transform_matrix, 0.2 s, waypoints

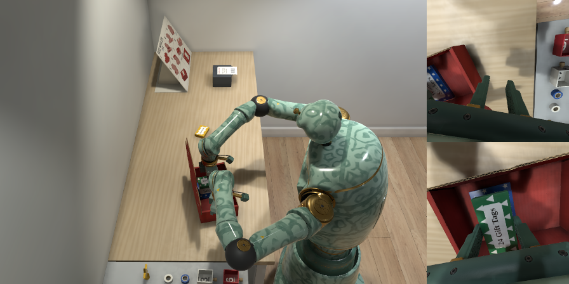R 552 50 76, 0 0 -100, -54 84 0, 54. L 432 246 136, 0 0 -100, 1 100 0, 30. Base. Camera 149 1048 1389, 26 -66 -71, -94 -35 -2
right matrix: -0.841 -0.542 -0.004 0.552 -0.542 0.841 -0.003 0.050 0.005 0.000 -1.000 0.076; gripper: 0.054
left matrix: -1.000 0.013 -0.001 0.432 0.013 1.000 -0.003 0.246 0.001 -0.003 -1.000 0.136; gripper: 0.030
base: 0.000 0.000 0.000

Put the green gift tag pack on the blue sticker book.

right matrix: -0.842 -0.540 0.001 0.554 -0.540 0.842 0.000 0.051 0.000 -0.001 -1.000 0.048; gripper: 0.048
